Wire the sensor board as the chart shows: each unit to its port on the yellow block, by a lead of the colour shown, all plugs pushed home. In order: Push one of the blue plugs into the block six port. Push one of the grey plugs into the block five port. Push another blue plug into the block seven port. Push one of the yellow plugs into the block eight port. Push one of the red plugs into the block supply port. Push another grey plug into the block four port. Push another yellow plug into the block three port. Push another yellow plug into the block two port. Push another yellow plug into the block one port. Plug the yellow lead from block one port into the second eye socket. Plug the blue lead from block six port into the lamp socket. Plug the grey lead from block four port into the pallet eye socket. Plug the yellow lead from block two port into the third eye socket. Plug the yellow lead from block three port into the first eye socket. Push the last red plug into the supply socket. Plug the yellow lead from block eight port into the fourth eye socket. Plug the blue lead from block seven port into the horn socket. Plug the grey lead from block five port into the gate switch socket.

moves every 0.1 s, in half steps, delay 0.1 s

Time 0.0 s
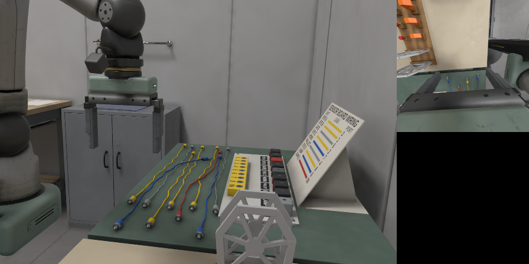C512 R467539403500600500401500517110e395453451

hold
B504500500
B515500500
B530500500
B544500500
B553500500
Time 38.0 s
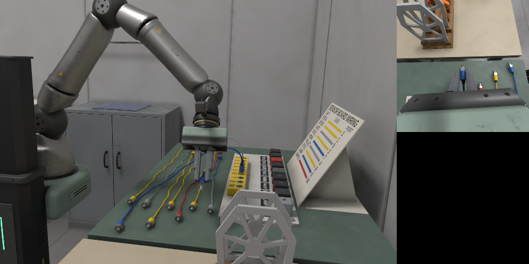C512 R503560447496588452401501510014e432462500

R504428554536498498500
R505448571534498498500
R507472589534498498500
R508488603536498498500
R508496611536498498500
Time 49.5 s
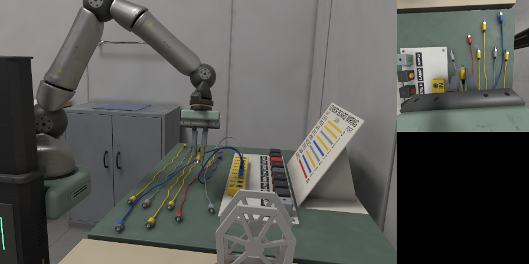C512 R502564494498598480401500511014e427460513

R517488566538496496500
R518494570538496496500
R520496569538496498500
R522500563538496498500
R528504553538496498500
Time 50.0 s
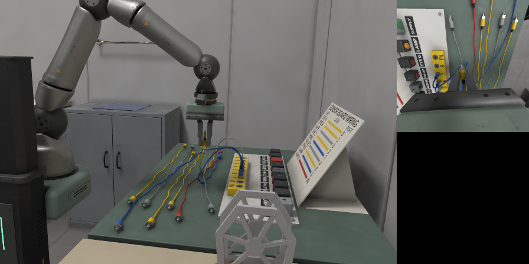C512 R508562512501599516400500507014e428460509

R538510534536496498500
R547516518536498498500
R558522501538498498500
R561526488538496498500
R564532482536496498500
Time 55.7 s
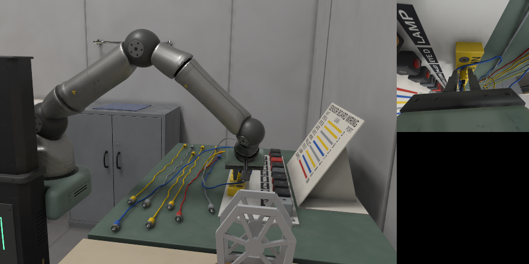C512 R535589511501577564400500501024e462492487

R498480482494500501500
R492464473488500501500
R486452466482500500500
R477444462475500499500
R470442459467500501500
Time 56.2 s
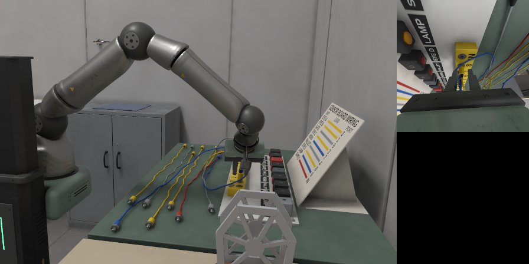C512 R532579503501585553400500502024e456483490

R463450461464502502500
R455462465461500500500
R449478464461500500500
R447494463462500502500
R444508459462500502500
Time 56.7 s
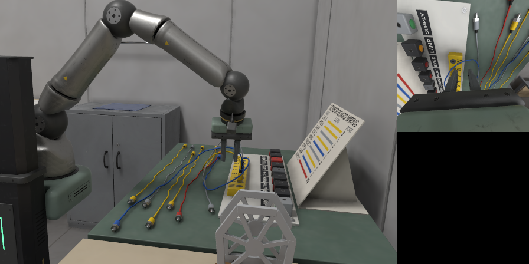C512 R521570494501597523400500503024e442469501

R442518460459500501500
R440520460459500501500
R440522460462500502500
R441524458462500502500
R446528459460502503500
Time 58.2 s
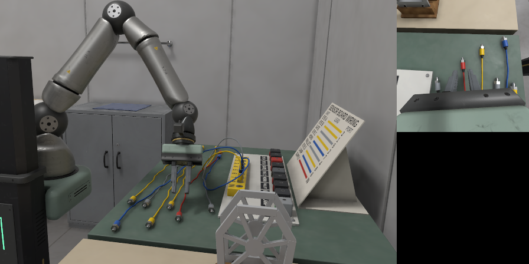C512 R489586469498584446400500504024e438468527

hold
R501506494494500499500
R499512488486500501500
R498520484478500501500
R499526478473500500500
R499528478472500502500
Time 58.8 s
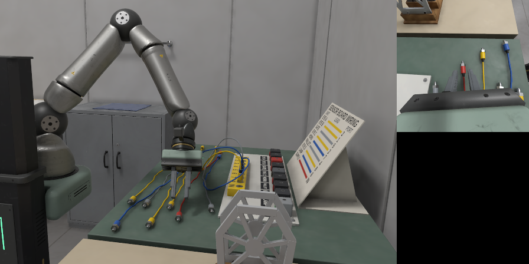C512 R489590465498575434400500504024e444476538

R500526480474500502500
R500526484482500500500
R499526488490500500500
R498520492
R499514496
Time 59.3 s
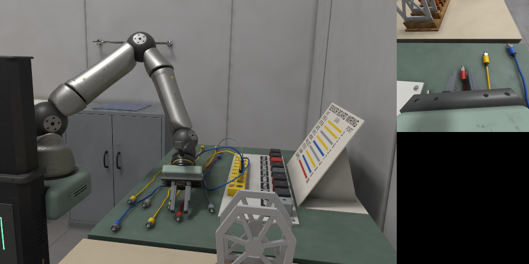C512 R489597461497564423400500504024e452490549

hold
hold
R500500500500500500476
hold
hold
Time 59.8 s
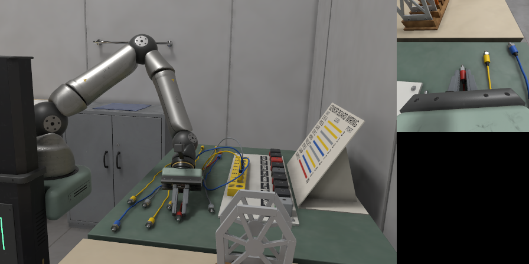C512 R489598461497564423400500504014e453491549

hold
hold
hold
R500488500502500500500
R500474500506500499500
R501458504514500499500
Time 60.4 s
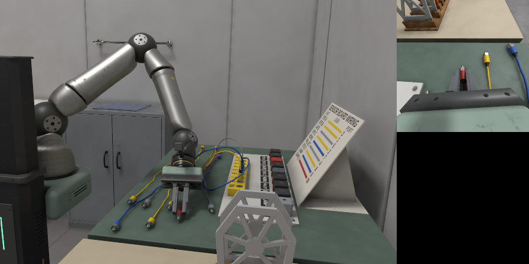C512 R489594461497567426400500504014e451487547

R505446511520500500500
R508434517527500500500
R509426523533500499500
R510424525536500498500
R510428526539500500500
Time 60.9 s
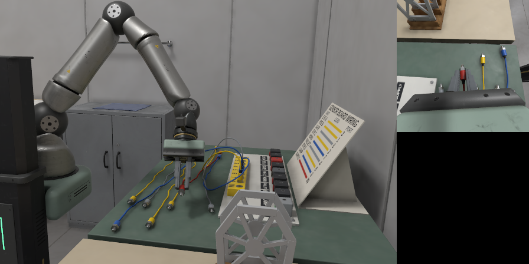C512 R491575466498585448400500504014e433464524

R513436532541500499500
R517444539541500499500
R521458551541498499500
R526474562539498500500
R528486570539500500500
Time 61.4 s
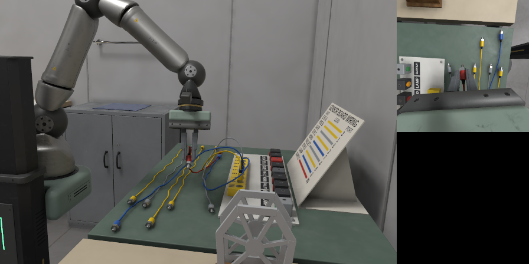C512 R496563478499598479400500503014e423458511

R529494575541500499500
R531498575541500499500
R531500573539500500500
R537504564539500500500
R542508550541500499500
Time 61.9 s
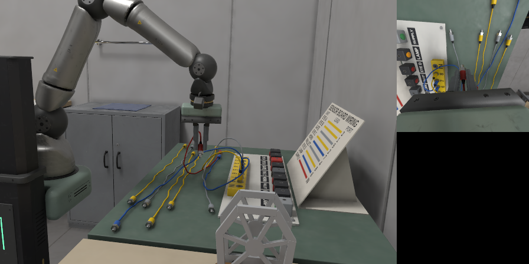C512 R505562498500599516400500502014e428460508

R551516528541500499500
R559522507541500499500
R566528492541500499500
R569534480539500500500
R567542481534502498500
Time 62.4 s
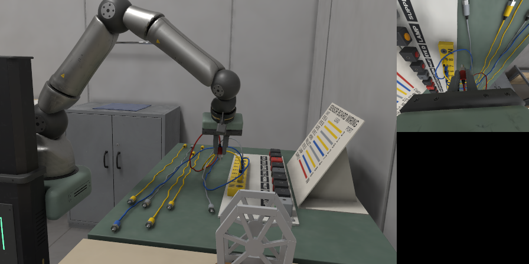C512 R523568499500584554400499501014e447473496

R561550487528502498500
R547552498518500500500
R534552507510500500500
R521542514506502501500
R511530514
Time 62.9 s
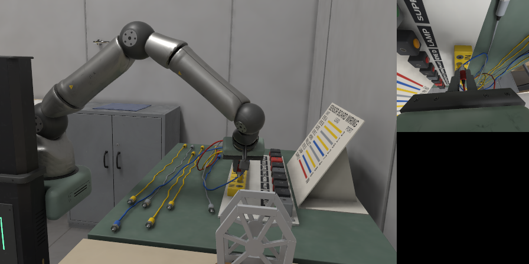C512 R533580499501576565400500501014e460488488

R505516511
R502508508
hold
hold
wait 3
R500508500
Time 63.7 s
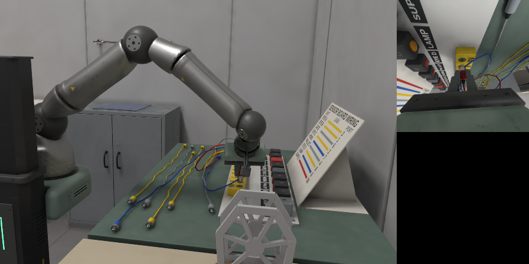C512 R534582501501576565400499502014e461489489

R498518500
R498520500502500500500
R500518500
R498522500500500500500
R496526501498500502500
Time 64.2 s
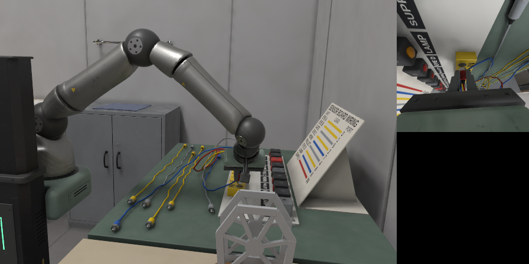C512 R533587501501576565400500502014e463492488

R494526499499500504500
R492526500
R492522500497498505500
R492516500
R496506501496498501500
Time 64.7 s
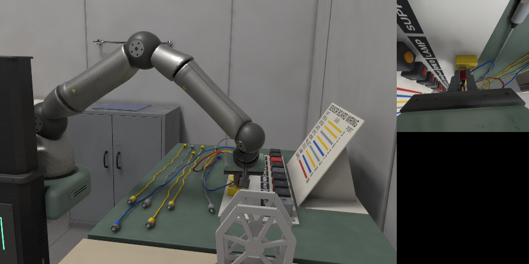C512 R533589501501575566400499502014e463493487

R500498502498500498500
R502496502498500498500
hold
hold
hold
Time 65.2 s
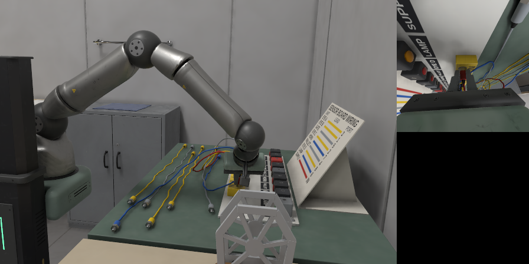C512 R533589501501576565400500502014e463492488

hold
R500498500
R500500500500500500510
R500502500
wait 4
R498490492498500500500
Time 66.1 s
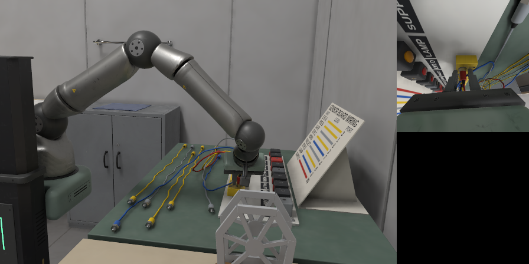C512 R533589501501576565400500502024e463492488

R498478484
R499462478496506499500
R501450475494512499500
R500438480490518500500
R498434484488526503500
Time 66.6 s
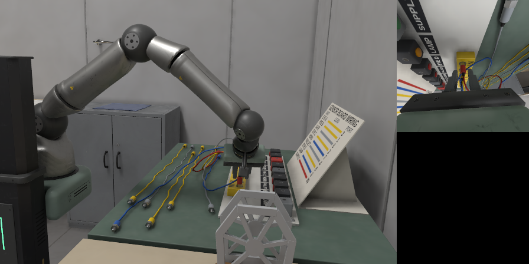C512 R533578496506580560401500510024e457485489

R498430492488530503500
R499432496488534503500
R498434502487534505500
R497436505487534505500
R495446513487536505500
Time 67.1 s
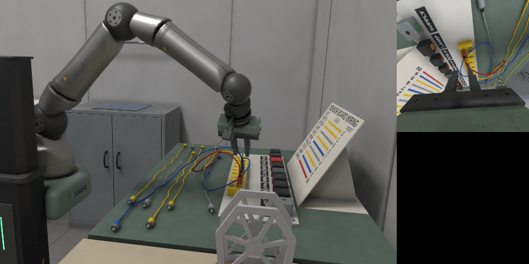C512 R533559495521586546409500541024e444470498

R491458525487536507500
R488472539490534508500
R485486551490534508500
R482494559490534508500
R482496566490534510500
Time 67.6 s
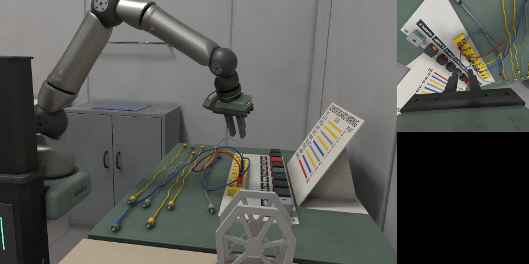C512 R529552505527592530426500567024e433463510

R480500566490536510500
R480500566492536510500
R480498566492534512500
R482500566492534512500
R480500568494536511500
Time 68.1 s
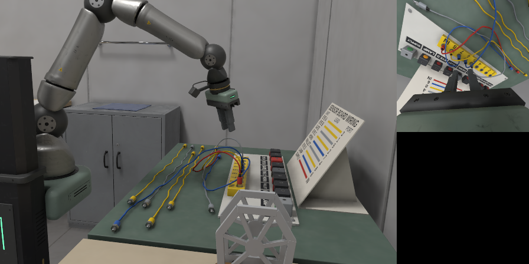C512 R523552525523596512455500589024e426461522

R480500568495536513500
R482500566497536513500
R482502566497534513500
R480506566497534515500
R480510566499536515500
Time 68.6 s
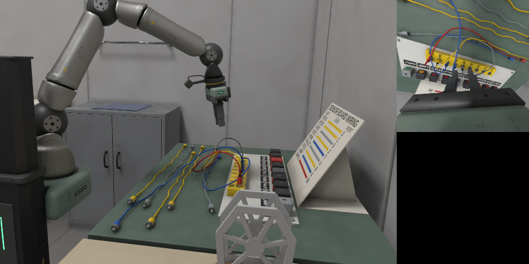C512 R518552543513599502487500599024e426463534

R482514566501536512500
R481516564501534512500
R481520564501534514500e510524547
R481520564503534514500
R481520564503536514500
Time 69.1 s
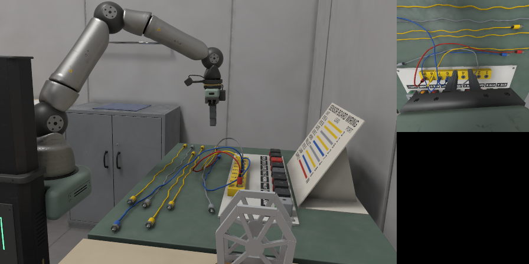C512 R513557561501600500521500598024e428469546

R481520564503536514500
R482520566505534513500
R481520564507534513500
R483520561507534511500
R483518563508534510500
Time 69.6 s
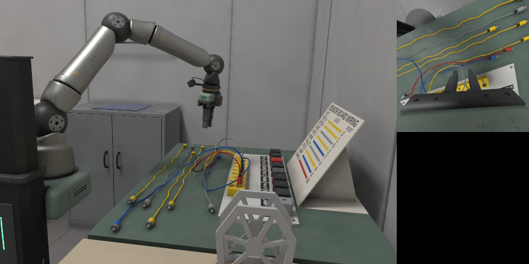C512 R508562577490599505550500587024e431475554

R482518566508534510500
R483518563510536510500
R483520563510536510500
R483520563510534510500
R483520563512534508500
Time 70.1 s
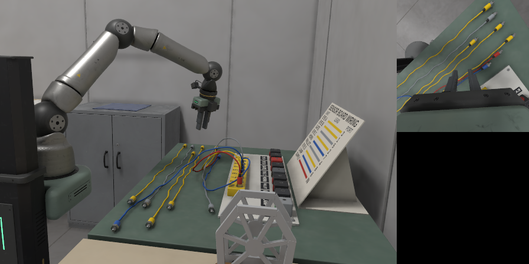C512 R503567595484597518576500565024e431479559

R483520563511534506500
R483518563512534508500
R483520563512534508500
R485520561513536503500
R483520561513536503500
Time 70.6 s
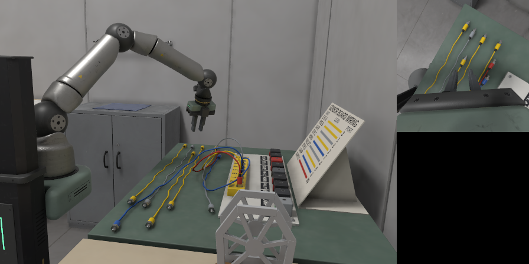C512 R499573613486593533593500537024e429481563

R485522561513534503500
R488528558515534501500
R488532558515536501500
R489532554515534501500
R490532549512530499500
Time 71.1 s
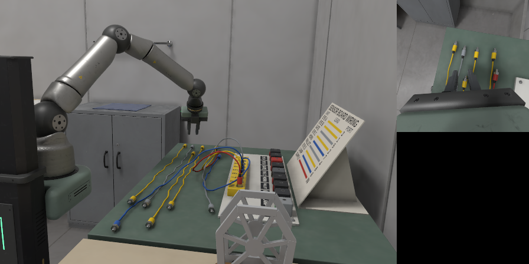C512 R495580629498588548600500504024e425483568

R493526541510526498500
R494520528508520498500
R498512517504512499500
R500506508502506500500
hold
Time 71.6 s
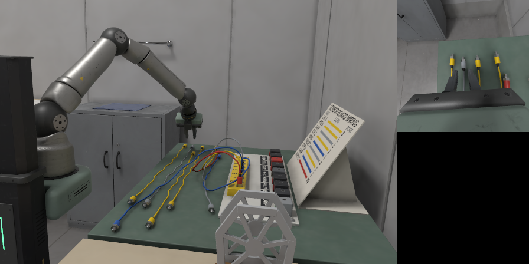C512 R493586638509584553599500484024e424485571

hold
hold
hold
R501506504506500499500
R503512512514500499500
R504520518522502497500e526508490
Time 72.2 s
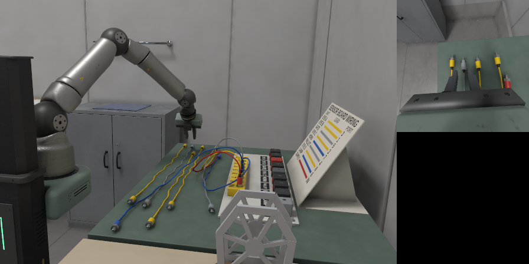C512 R494587639509581558599500484024e426485569

R505524521526502496500
R505526521528502496500
R507526521527502494500
R503528516520502496500
R503526512510502498500
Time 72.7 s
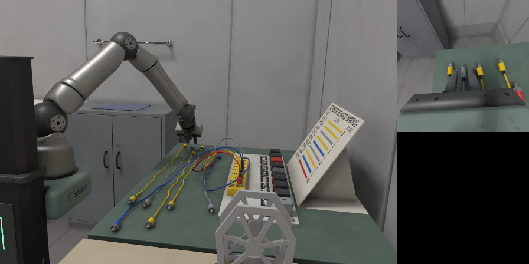C512 R495594644513566574598500482024e434490568

R504520507
R501514506
hold
hold
R500500500500500500476
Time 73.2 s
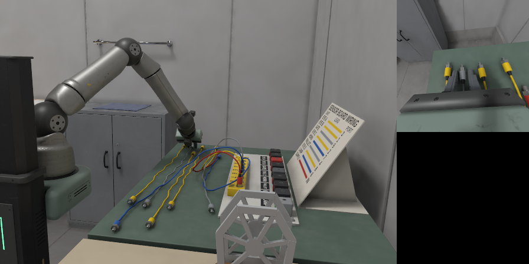C512 R495598646514564575598500482024e436493570

R500500500
hold
hold
hold
hold
R500488498
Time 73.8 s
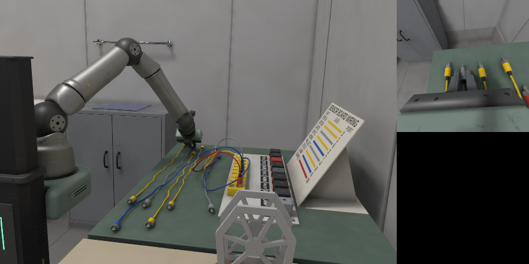C512 R495598646514564575598500482014e436493570

R500474498496500501500
R501452496490498502500
R502434491484498503500
R505416485479498505500
R506404482475498506500e448460495
